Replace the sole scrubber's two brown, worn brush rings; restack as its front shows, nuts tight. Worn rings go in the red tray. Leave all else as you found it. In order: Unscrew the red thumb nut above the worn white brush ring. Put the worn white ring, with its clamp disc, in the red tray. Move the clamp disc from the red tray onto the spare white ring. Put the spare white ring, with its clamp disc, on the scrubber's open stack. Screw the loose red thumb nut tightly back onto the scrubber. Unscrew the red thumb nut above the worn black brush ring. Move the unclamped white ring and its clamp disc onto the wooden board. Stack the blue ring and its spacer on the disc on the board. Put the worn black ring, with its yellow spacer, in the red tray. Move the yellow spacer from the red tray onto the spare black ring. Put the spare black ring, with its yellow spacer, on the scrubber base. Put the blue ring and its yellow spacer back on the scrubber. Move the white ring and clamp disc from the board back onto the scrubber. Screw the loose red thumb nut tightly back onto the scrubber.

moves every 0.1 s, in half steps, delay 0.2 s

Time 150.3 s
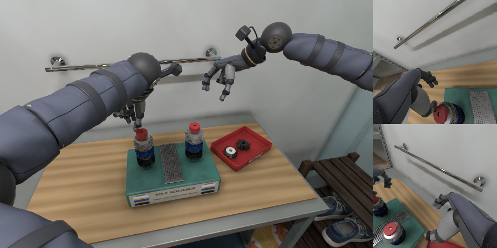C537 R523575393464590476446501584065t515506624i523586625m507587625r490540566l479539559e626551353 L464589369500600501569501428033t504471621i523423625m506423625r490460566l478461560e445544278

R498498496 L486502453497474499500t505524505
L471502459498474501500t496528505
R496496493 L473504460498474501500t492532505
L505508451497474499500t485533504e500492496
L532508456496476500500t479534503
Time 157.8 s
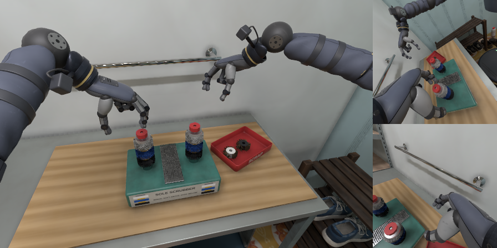C537 R523575393464590476446501584065t515506624i523586625m507587625r490540566l479539559e626551353 L461577349499600501410499456070t515496624i523410626m506411625r490459566l479460559e438552267

L455482444500464500500
L454480442500464500500
L455480444500464500500
L456480446500464500500
L458482447500466500500
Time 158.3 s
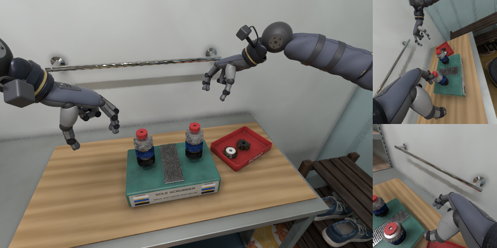C537 R523575393464590476446501584065t515506624i523586625m507587625r490540566l479539559e626551353 L448572333500600501430500428070t515496624i523410626m506411625r490459566l479460559e433554246

L461484452500470500500
L472488465500478500500
L483492479498486501500
L494498492498494501500
hold
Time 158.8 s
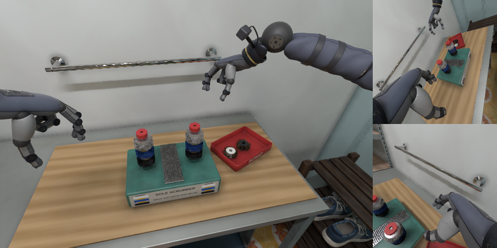C537 R523575392464590476446500584065t515506624i523586625m507587625r490540566l479539559e626551353 L438568320500600501454501411070t515496624i523410626m506411625r490459566l479460559e433557231

L500500500
L500498500500500500500
hold
hold
hold
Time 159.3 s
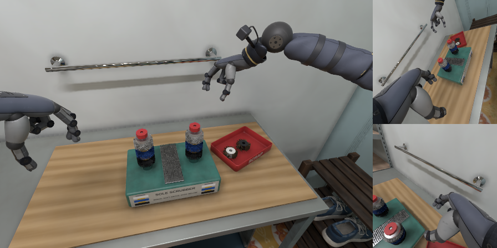C537 R523575393464590476446501584065t515506624i523586625m507587625r490540566l479539559e626551353 L437567319499600500457500410070t515496624i523410626m506411625r490459566l479460559e433557230

hold
hold
hold
hold
hold
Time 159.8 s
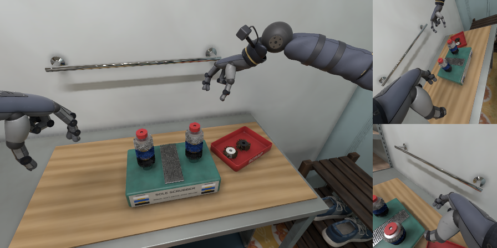C537 R523575393464590476446500584065t515506624i523586625m507587625r490540566l479539559e626551353 L437567319499600500457500410070t515496624i523410626m506411625r490459566l479460559e433557230

done
